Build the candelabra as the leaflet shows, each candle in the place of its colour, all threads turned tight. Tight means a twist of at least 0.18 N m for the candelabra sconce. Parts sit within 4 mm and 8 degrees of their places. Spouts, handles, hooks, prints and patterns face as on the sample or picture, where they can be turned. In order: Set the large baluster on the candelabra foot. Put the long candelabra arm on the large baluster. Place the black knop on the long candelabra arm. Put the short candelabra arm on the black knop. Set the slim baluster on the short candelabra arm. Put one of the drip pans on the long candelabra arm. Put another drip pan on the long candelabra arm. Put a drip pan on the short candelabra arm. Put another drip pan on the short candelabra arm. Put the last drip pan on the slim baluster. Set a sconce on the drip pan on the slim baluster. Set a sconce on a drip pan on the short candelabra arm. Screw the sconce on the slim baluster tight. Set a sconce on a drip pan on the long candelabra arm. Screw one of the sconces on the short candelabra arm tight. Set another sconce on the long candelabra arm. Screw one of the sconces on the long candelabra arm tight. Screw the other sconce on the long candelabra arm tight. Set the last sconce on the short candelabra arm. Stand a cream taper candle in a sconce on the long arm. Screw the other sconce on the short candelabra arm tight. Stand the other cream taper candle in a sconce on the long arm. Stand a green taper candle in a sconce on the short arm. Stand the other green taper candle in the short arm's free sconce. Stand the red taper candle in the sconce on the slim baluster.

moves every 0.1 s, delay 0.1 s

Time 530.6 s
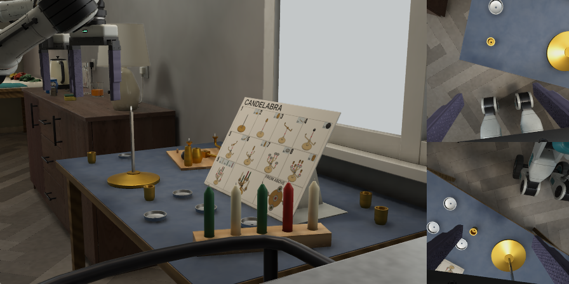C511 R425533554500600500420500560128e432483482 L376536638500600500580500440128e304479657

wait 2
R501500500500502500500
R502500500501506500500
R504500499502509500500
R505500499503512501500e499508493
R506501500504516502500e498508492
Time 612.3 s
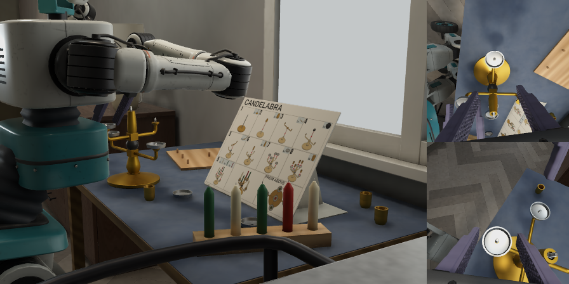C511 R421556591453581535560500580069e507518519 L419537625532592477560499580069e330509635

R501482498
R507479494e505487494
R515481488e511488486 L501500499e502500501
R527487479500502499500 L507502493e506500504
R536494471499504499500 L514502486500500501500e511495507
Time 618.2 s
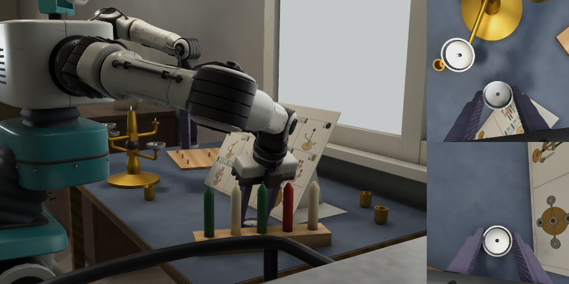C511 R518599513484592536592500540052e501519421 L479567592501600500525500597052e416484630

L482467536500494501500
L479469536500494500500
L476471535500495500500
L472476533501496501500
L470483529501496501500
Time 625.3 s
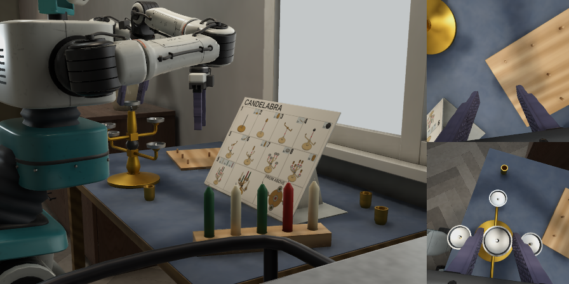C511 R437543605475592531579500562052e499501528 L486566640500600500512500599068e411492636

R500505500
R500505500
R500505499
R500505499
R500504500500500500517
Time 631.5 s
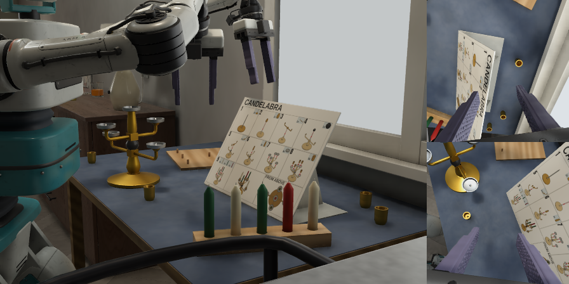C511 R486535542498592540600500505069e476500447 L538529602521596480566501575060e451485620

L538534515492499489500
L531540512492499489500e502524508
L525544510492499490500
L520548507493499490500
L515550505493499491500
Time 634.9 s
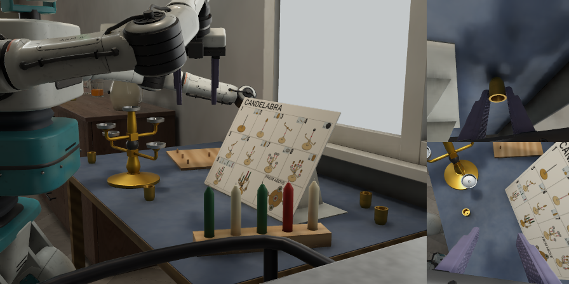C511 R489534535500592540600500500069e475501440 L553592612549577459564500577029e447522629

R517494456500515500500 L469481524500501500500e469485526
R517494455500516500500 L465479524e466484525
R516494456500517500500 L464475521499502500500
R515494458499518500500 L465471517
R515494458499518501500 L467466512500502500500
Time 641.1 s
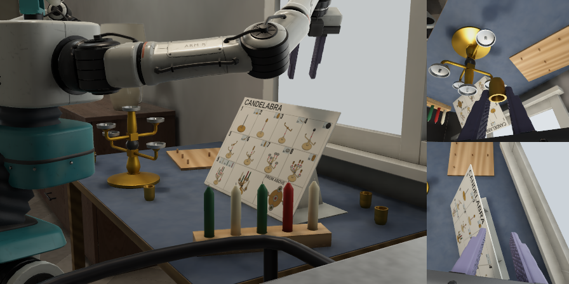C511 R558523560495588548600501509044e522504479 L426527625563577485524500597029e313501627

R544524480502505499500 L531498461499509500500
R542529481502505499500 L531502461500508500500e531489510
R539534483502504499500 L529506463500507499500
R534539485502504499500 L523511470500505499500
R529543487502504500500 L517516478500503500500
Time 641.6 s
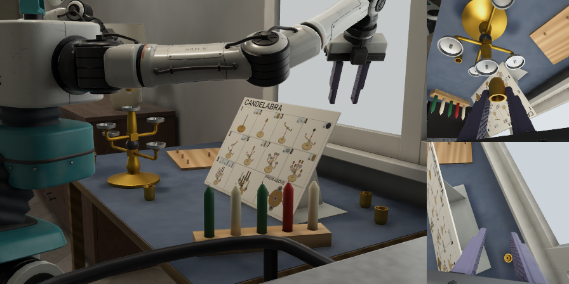C511 R581540550499586551600500502044e522508477 L442530605560577476537500593029e330497632

R524546489502503500500 L510516488
R520549492502503499500 L504514495
R515551494501504499500 L500508499
R512552495501503500500
R508548497501502500500 L500500501
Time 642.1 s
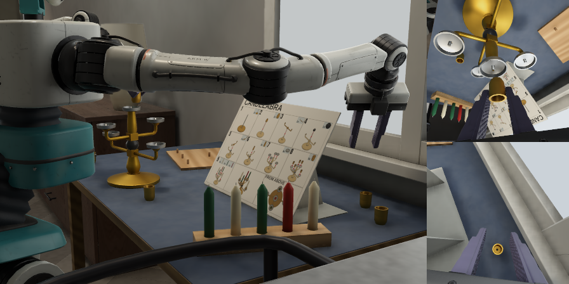C511 R591568545502584554600501496044e522518478 L444536601560577476538500593029e332499633

R504543499501502499500
R502533499
R501523499
R500512500
R500503501
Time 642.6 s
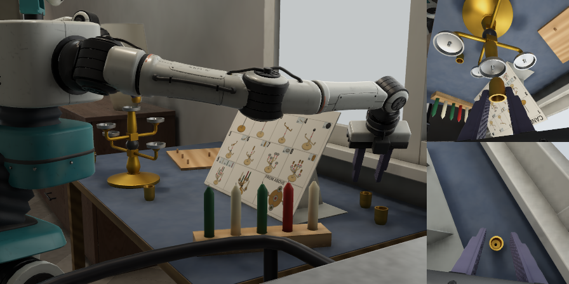C511 R592584545503583555600500494044e521524478 L445536601560577476538500593029e332499633

hold
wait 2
L498500500
L496501501
L495502501
L495502500
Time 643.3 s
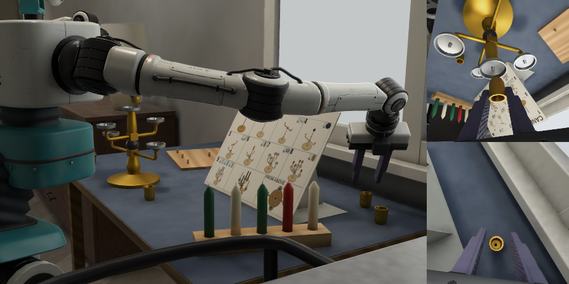C511 R592584545503584555600500494044e521524478 L443536602560577476538500593029e331500633

L495501500
L495502501
L495503501
L496503501
L498504500
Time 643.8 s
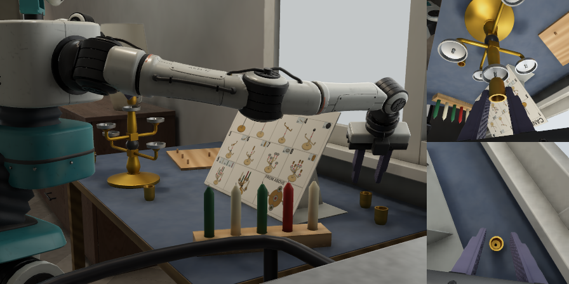C511 R592584545503584555600500494044e521524478 L441537602560577476538500593029e328501632

L500505500
L500505500
L500504500
L500504500
L500505500
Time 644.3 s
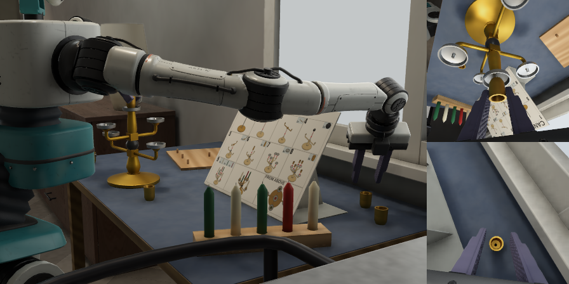C511 R592584545503584555600500494044e521524478 L441540602560577476538500593029e328502632

hold
hold
hold
L500500500500500500500
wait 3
R500506501 L500500500500500500510
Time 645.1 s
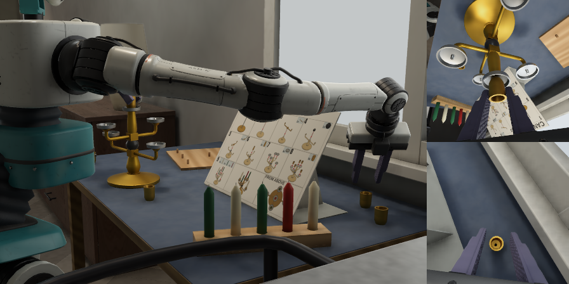C511 R592584545503584555600500494044e521524478 L441541602560576476538500593029e327502632

R501512501 L500501500500500501500
R500518501 L499503500503501507500
R500521500 L498505500506501514500
R501519500 L498504500507500517500
R500515500500500501460 L498503501507500517500
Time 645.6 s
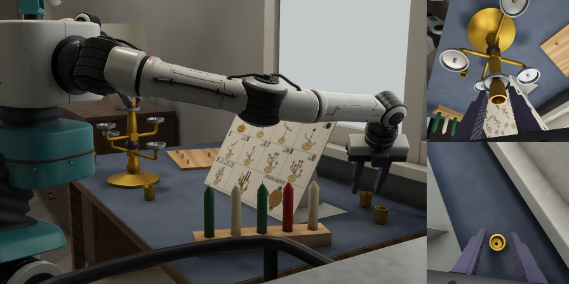C511 R592593545503584555600500494044e520528482 L440542602545587481538500592039e338496634

R500509500500500500460 L497502501507500517500
R500505501500500500460 L497502501507500517500
L498502501507500516500
R500501500 L498501502507500516500
R500500500500500500472 L497501502508500517500
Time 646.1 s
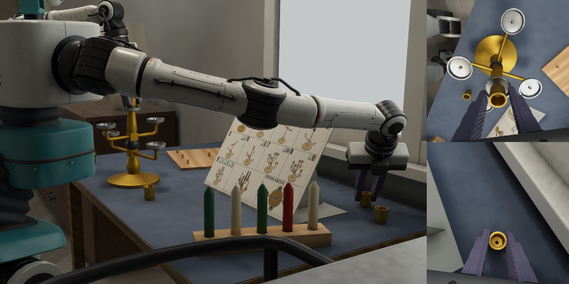C511 R592596546503583555600500494028e520529484 L438543603515599493539501592039e358486631

L497500501507498515500
L498500500504488509500e518487491
L499500500501476503500
R500500500 L500500500500462500500
L500500500500451500500
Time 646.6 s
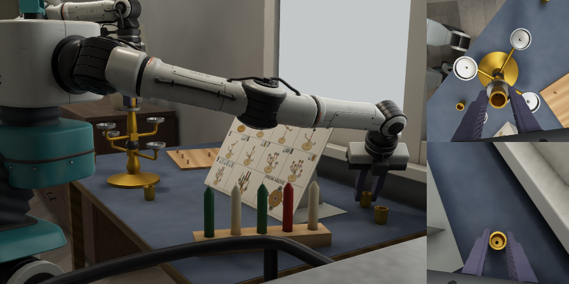C511 R592596546503583555600500494028e520528484 L438543603500600500503500600039e366480627

L500500500500446500500e498487494
L501500500500446500500
L500500500500446500500
L500500500500445500500
L500500500499446500500e497486493
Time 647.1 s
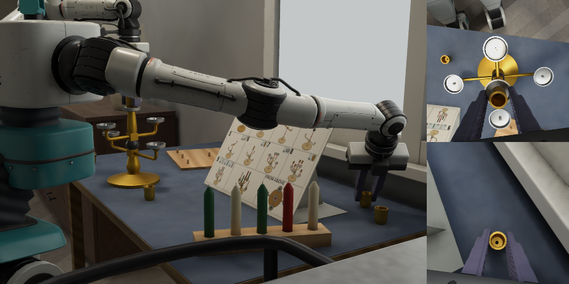C511 R592596546503583555600500494028e520529484 L438543603500600500416500554039e366474624

L500500500500446500500
L500500500500446500500
L500500500500446500500
L500500500500446500500
L500500500500447500500
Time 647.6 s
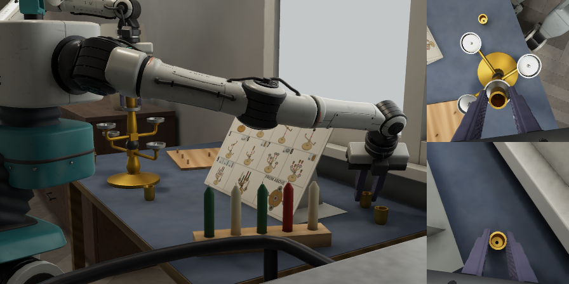C511 R592596546503583555600500494028e520529484 L438543603500600500411500455039e365466619

L500499500500457500500
L500499500500469500461
L500500500500481500500
L500500500500491500500
L500501500500497500500
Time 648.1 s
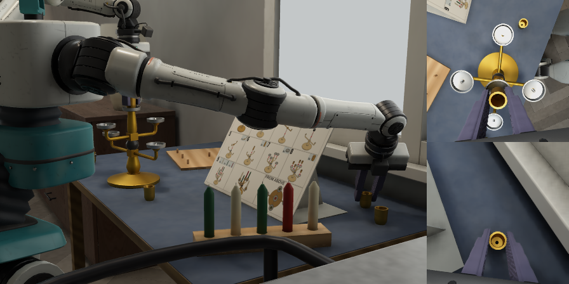C511 R592596546503583555600500494028e520529484 L438543603500600500446500416028e365462616

hold
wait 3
L500501500500520500500
L500501500500542500500e500509507
L500501500500551500500
L500501500500554500500
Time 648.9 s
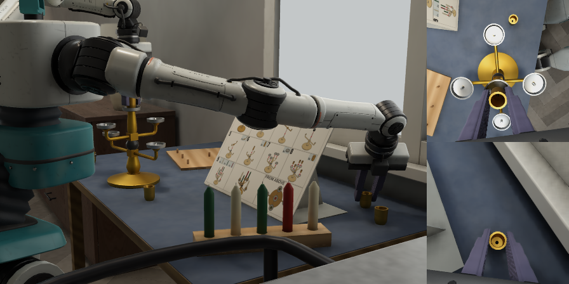C511 R592596546503583555600500494028e520529484 L438543603500600500417500444028e365466619

L500501500500555500500
L500501500500555500500
L501501500500555500500
L501501500500555500500
L501501500500555499500e501511506
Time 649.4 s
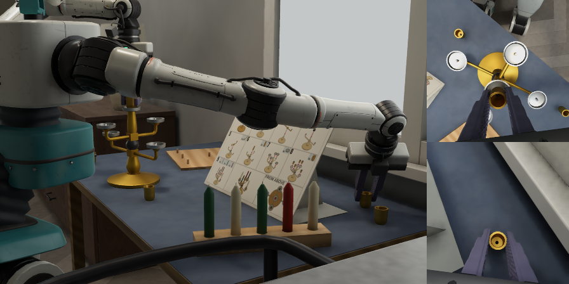C511 R592596546503583555600500494028e520529484 L437543603500600500410500543028e365474624

L501501500500555499500
L501501500500555500500
L501501500500555500500
L501501500500555500500
L501501500500555500500
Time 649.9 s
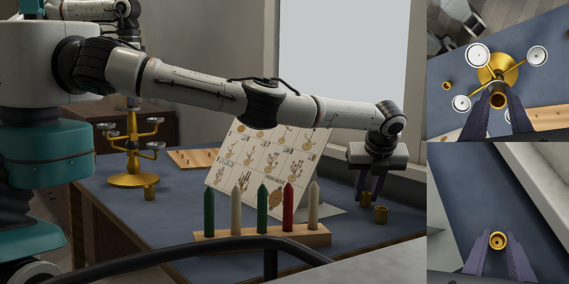C511 R592596546503583555600500494028e520529484 L437543603500600500491500600028e366480627

L501501499500555500500e502509503
L501501499500555500500
L501501499500555500500
L501501499500555500500
L501501499500555500500
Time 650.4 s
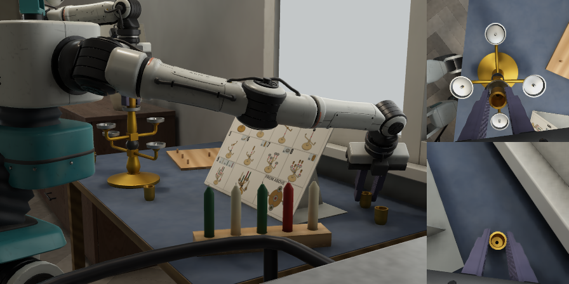C511 R592596546503583555600500494028e520529484 L437543604500600500581500558028e368486629

L501501499500555500500e502508502
L501501499500555500500
L501501499500556500500
L501501499500556500500
L500501499500555500500
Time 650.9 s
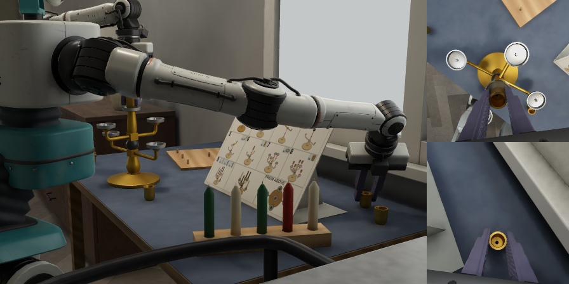C511 R592596546503583555600500494028e520529484 L438543604500600500591500459028e369491630

L500501499500555500500e502505501
L500501499500555500500e499495499
L500501499500552500500
L500501499500547500511e501502500
L500501499500531500500
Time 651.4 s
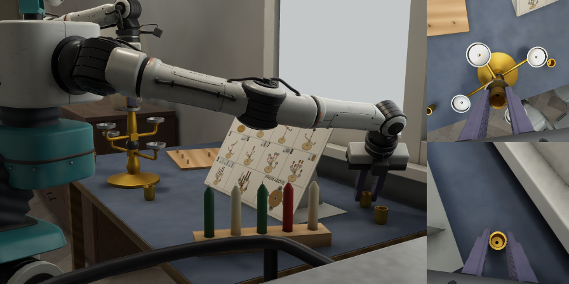C511 R592596545503583555600500494028e520529483 L438543603500600500513500401028e369492630

hold
L500501500500490500500
L500500500500472500500
L500499500500458500500
L500499500500449500500
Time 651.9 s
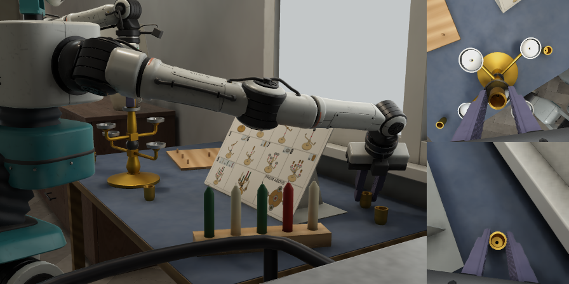C511 R592596545503583555600500494028e520529483 L438544603500600500523500403039e369491630

L500500500500446500500e497490498
L500500500500446500500
L500500500500446500500
L500500500499445500500
L500500500499445500500e496490498
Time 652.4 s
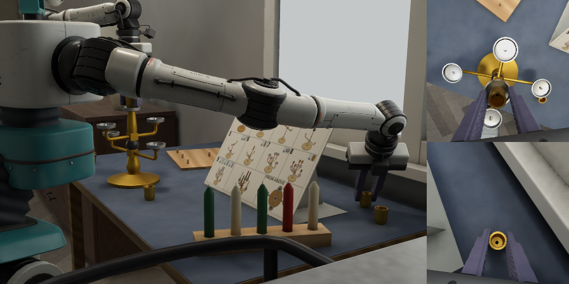C511 R592596545503583555600500494028e520529484 L438544603500600500595500470039e368486629

L500499501500446500500
L500500500500446500500
L500500500500446500500e497488496
L500500500500446500500
L501500500500446500500
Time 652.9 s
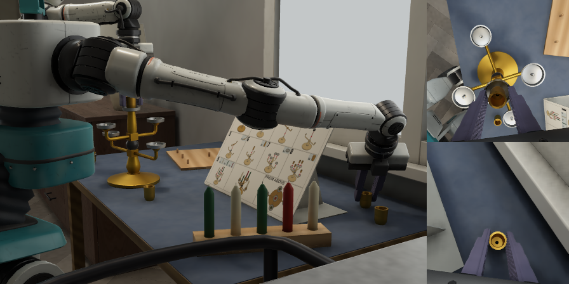C511 R592596546503583555600500494028e520529484 L438543603500600500574500567039e366480627

L500500500500446500500
L500500500500445500500e497487494
L500500500500445500500
L500500500500446500500
L500500500500446500500
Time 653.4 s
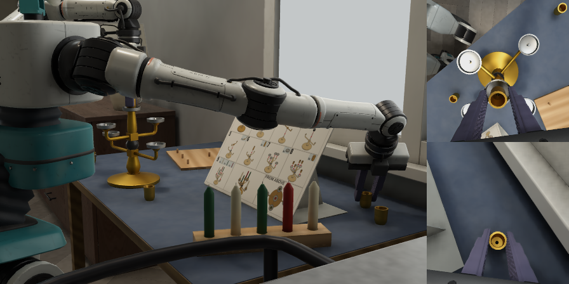C511 R592596546503583555600500494028e520529483 L438544603500600500479500598039e365474624

L500499500500446500500e498485492
L500499499500446500500
L500500500500446500500
L500501500500446500500
L500500500500446500500
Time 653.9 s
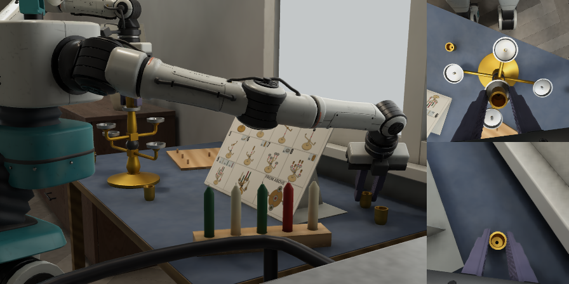C511 R592596546503583555600500494028e520529484 L438544603500600500405500532039e365466620

L500500500500446500500e500483487
L500500500500445500500
L500500500500445500500
L500500500500447500500
L500500500500455500500
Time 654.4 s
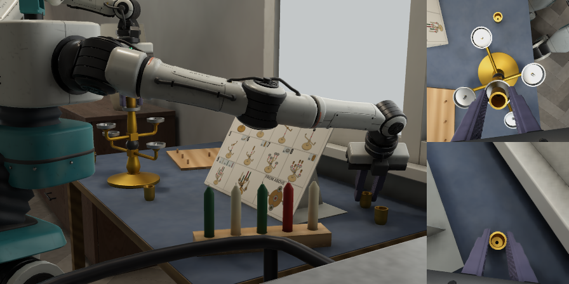C511 R592596546503583555600500494028e520529484 L438544603501600500425501434039e365458612

L500499500500464500461
L499500500499478500500
L500500500499490500500
hold
hold
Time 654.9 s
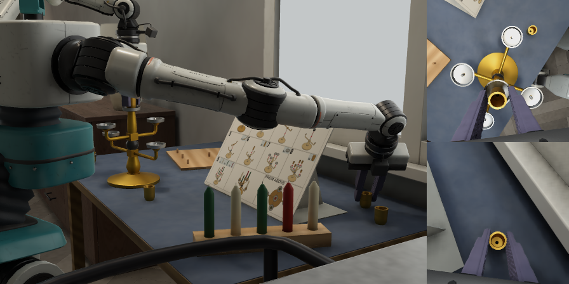C511 R592596546503583555600500494028e520529484 L438544603501600499464500407030e365455609

hold
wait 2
L500500500501511500500
L500500500501525500500
L500500500500539500500
L500500500500549500500
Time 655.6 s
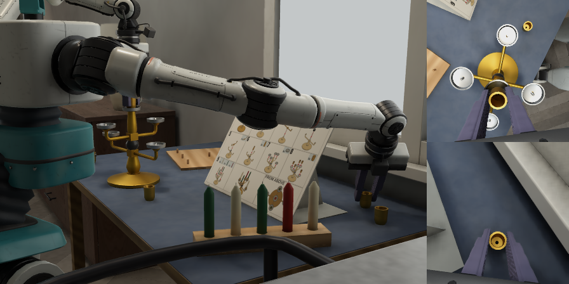C511 R592596546503583555600500494028e520529484 L438544603500600500440500420029e365458613

L500500500500553500500e499513512
L500500500500554500500
L500500500500554499500
L501500500500554499500
L501500500500555500500
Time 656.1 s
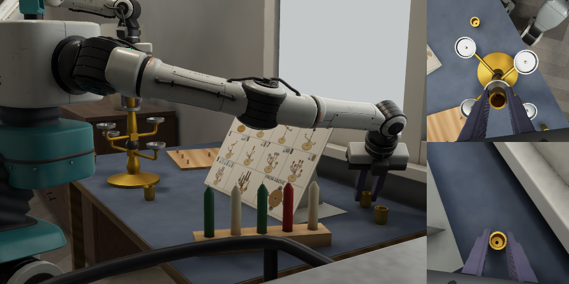C511 R592596546503583555600500494028e520529484 L438544603500600500400500509029e365466620

L501500500500555500500
L501500500500554499500e500511507
L501500500500554499500
L501500500500554500500
L501500500500554500500
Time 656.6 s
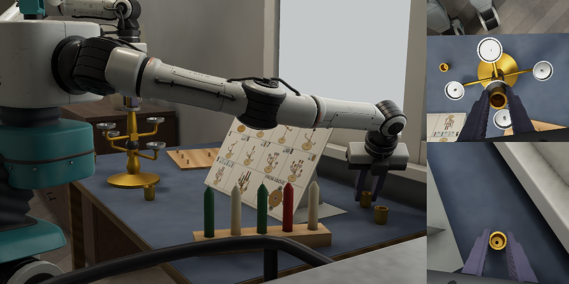C511 R592596546503583555600500494028e520529484 L437544603500600500457500590029e365474624

L501500500500555499500
L501500500500555499500e501510505
L501500499500554500500
L501500499500554500500
L501500499500555500500
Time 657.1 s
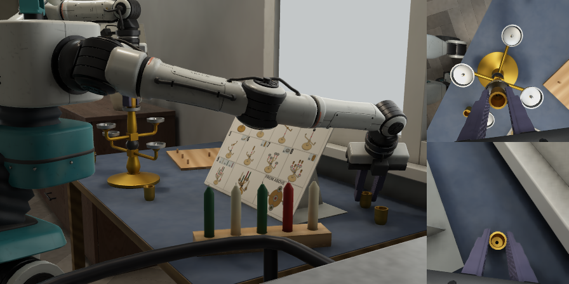C511 R592596546503583555600500494028e520529484 L437544604500600500556500583029e366480627

L501500499500555500500
L501500499500554500500e502509503
L501500499500554500500
L501500499500554500500
L501500499500555500500e502508502
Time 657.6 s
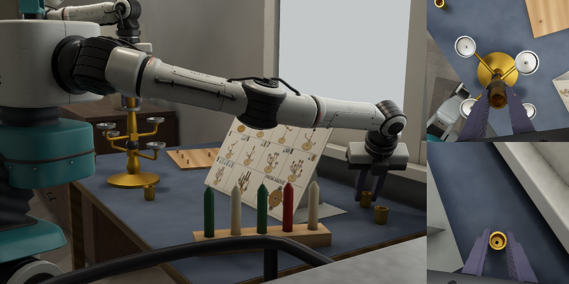C511 R592596546503583555600500494028e520529484 L438544604500600500600500493029e368487629

L501500499500555500500
L500500499500554500500
L500500499500554500500
L500500499500553500500e502506501
L500500499500544500500
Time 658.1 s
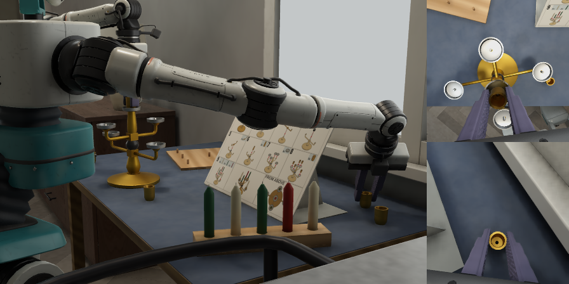C511 R592596546503583555600500494028e520529484 L438544603500600500545500411029e369491630

L500500499500532500510
L500500499500519500500
hold
L500500500500489500500
L500500500500471500500
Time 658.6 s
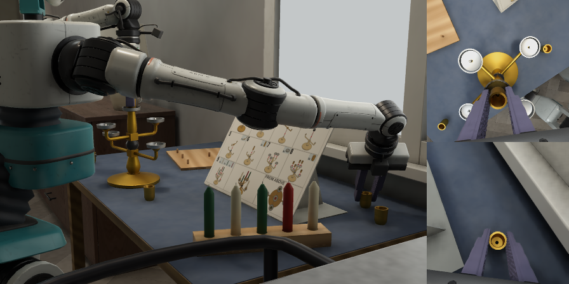C511 R592596546503583555600500494028e520529484 L438544603500600500507500400039e369492630

L500500500500457500500
L500500500500449500500e497489498
L500500500500447500500
L500499500500446500500
L500500500500446500500
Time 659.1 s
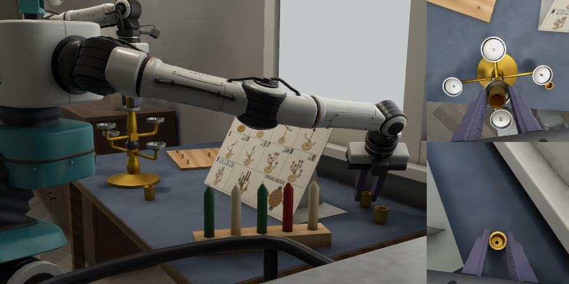C511 R592596546503583555600500494028e520529484 L438544603500600500581500442039e368488629

L500500500499446500500
L500500500499445500500e496491498
L500500501500445500500
L500500500500446500500
L500500500500446500500e497488496
